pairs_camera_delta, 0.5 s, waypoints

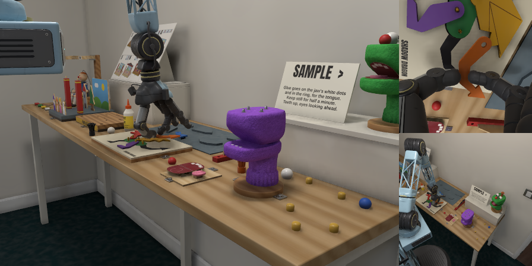R -134 6 1157, 8 95 31, 64 -28 72, 10, tips 0 -20 158, 30 116 165, 0 14 160, -30 115 165. Camera 313, -1 -97 -22

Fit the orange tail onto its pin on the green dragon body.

position x=-30 y=+17 z=-11 rotation rx=-0.4 ry=-1.9 rz=-0.2 grip=-10 thumb thumb_x=+0 thumb_y=+2 thumb_z=-1 index index_x=+0 index_y=-1 index_z=-1 middle middle_x=+0 middle_y=-3 middle_z=-2 ring ring_x=+0 ring_y=+5 ring_z=-4
